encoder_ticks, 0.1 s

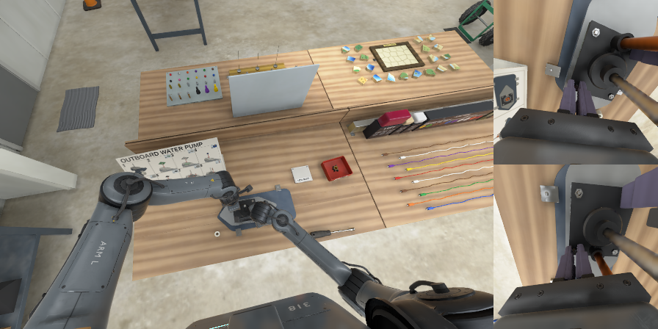R joints -11 11 -33 99 -20 -79 132, 282 -71 84, 4 4 -100, 98 22 5, 9. L joints 68 4 -126 78 -47 -12 -99, 361 21 83, -3 -4 -100, -99 -11 4, 9. Torso joints 659. Base. Head -12 69. Camera 215 -11 966, 36 -7 -93, -20 -98 0
1919,2178,1670,3172,1817,1144,3554,9,2817,2097,614,2931,1509,1911,927,9,659,0,0,2048,1916,2830

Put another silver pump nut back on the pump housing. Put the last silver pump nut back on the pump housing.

1905,2162,1679,3175,1876,1138,3609,24,2822,2095,605,2934,1517,1916,813,24,658,0,0,2048,1917,2830
